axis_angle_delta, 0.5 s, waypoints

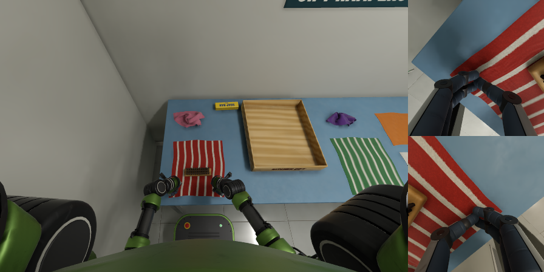R 310 -77 25, 0 -1 -100, -67 -74 0, 0, tips 0 -4 143, 12 3 146, -12 3 145. L 307 161 24, -1 1 -100, 70 -72 -2, 0, tips 0 5 144, 12 -3 146, -12 -4 146. Base. Head 0 60. Camera 97 0 998, 50 0 -87, 0 -100 0

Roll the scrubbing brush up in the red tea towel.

right position: -0.1 -0.2 0.4; gripper: 2.7; thumb: 0.0 -1.9 0.2; index: 0.0 1.9 0.1; middle: 0.0 1.9 0.2
left position: -0.2 0.1 0.4; rotation: -0.79 -0.61 0.03 0.5; gripper: 2.6; thumb: 0.0 1.8 0.2; index: 0.0 -1.8 0.1; middle: 0.0 -1.8 0.1
base: 0.1 -0.1 0.0
head: -0.8 -0.2
